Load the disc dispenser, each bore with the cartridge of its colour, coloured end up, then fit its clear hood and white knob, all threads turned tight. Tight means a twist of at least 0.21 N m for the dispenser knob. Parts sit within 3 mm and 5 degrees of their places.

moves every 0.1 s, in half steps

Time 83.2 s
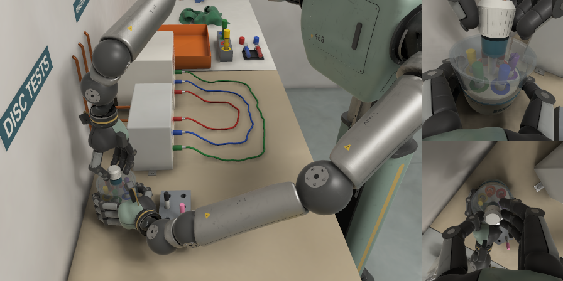C538 R445667434500600500560500580028t500477644i523520646m500522647r477519646e485566493 L444688432439524576578500562094t500554645i523445646m500442647r477441647e557626383

R502498504500586500500m500493498
R502498504498604499500t500510497i500497499m500491497r500497499
R501498505498608499500t500509498i500498500
R503498506498608499500m500490498
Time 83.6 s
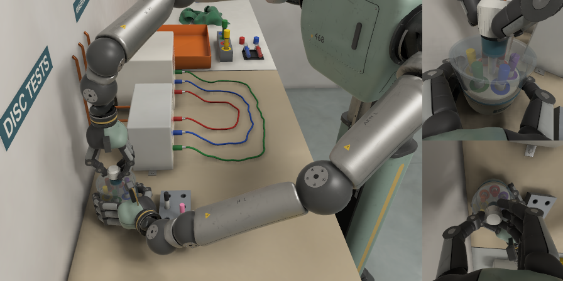C538 R444668434500600500599500516027t500479644i523517645m500523647r477516645e484571494 L444688432439524576578500562094t500554645i523445646m500442647r477441647e557626383

R503498506500608500500e501510494
R504498505500608500500i500499500m500489497r500499500
R504498505500608500500e502504492
R504498505498608499500i500499500m500487497e500502496
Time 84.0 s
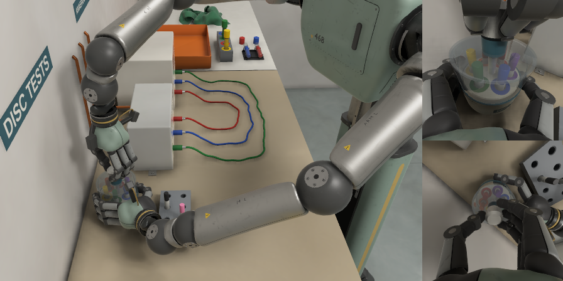C538 R445667435500600500580500440027t500480644i523516645m500524647r477515645e484572494 L444688433440524576578500562094t500554645i523445646m500442647r477441647e557626383

R504498505498606499500e503500495
R504500505498608499500e503504495
R504498505500610500500e501504494
R502498504500608500500e502502492
